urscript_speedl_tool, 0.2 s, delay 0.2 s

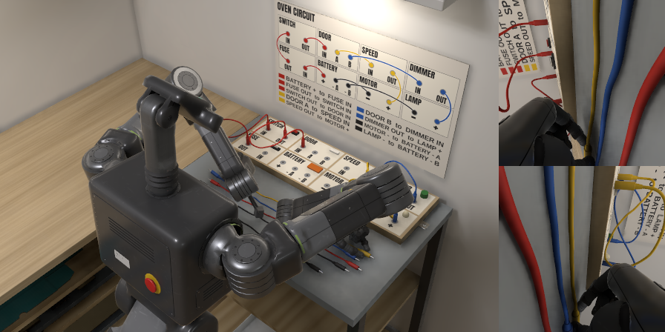R 236 1175 1017, 64 57 -52, 64 -3 76, 4, tips 14 33 124, 16 61 126, 7 43 74, -10 40 66, -21 39 59. L -117 1176 1330, -62 57 54, -64 3 -77, 5, tips 14 -33 124, 16 -61 125, 7 -43 74, -10 -40 66, -21 -39 60. Base. Camera 1186, -3 65 76, 100 5 0

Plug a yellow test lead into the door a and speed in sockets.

speedl(in_tool([0.000, 0.000, 0.000, 0.00, 0.00, 0.00]), a=5) # right
rq_move(242) # right
set_thumb([0.000, 0.000, 0.000]) # right
set_index([-0.002, -0.005, -0.005]) # right
set_middle([0.000, 0.000, 0.000]) # right
set_ring([0.000, 0.000, 0.000]) # right
set_little([0.000, 0.000, 0.000]) # right
speedl(in_tool([0.000, 0.000, 0.000, 0.00, 0.00, 0.00]), a=5) # left
rq_move(244) # left
set_thumb([0.000, 0.000, 0.000]) # left
set_index([0.000, 0.000, 0.000]) # left
set_middle([0.000, 0.000, 0.000]) # left
set_ring([0.000, 0.000, 0.000]) # left
set_little([0.000, 0.000, 0.000]) # left
set_base([0.000, 0.000, 0.00])
